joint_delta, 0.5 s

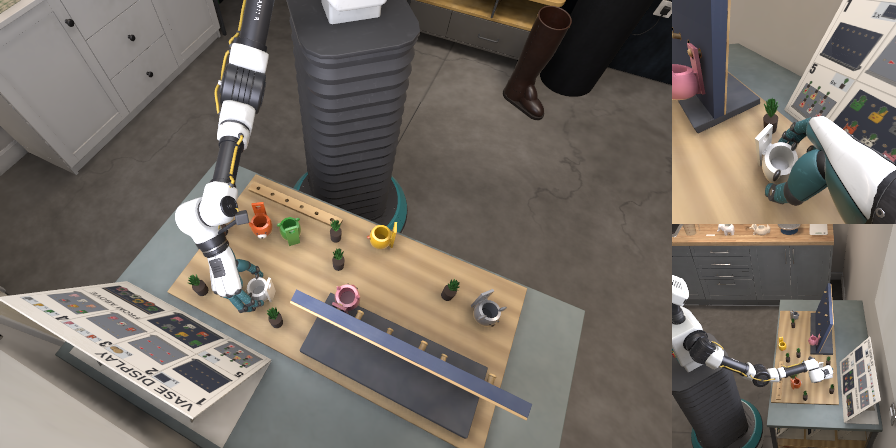R joints 36 25 47 52 -51 -7, 606 -387 41, 10 47 -88, 98 -22 0, 56, tips 15 8 125, 24 78 125, 7 79 125, -10 40 66, -22 39 60. Torso joints 443. Base. Camera 971 -278 914, -49 11 -86, 23 97 -1

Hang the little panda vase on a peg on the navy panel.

R499500501500500501493t500505499i500495500m500497500r500500500l500500500
